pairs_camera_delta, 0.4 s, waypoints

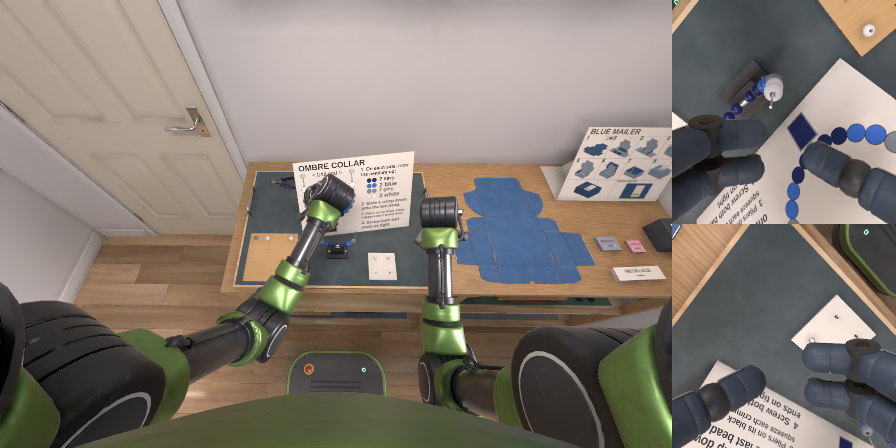R 278 43 830, 0 51 86, -68 64 -37, 20, tips 0 -19 129, 12 18 131, -12 18 131. L -50 -8 881, 0 50 87, -66 -65 38, 20, tips 0 19 129, 12 -18 131, -12 -18 130. Base. Camera 1769, 0 -50 -87

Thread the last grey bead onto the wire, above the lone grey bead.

R: rotation rx=+0.0 ry=+0.1 rz=+0.0 grip=+1 thumb thumb_x=+0 thumb_y=+0 thumb_z=+0 index index_x=+0 index_y=+0 index_z=+0 middle middle_x=+0 middle_y=+0 middle_z=+0 | L: position x=-164 y=+9 z=+62 rotation rx=+0.1 ry=-0.2 rz=+0.1 grip=+1 thumb thumb_x=+0 thumb_y=-1 thumb_z=+0 index index_x=+0 index_y=+0 index_z=+0 middle middle_x=+0 middle_y=+0 middle_z=+0 | base forward=+0 left=+0 turn_left=+0.0
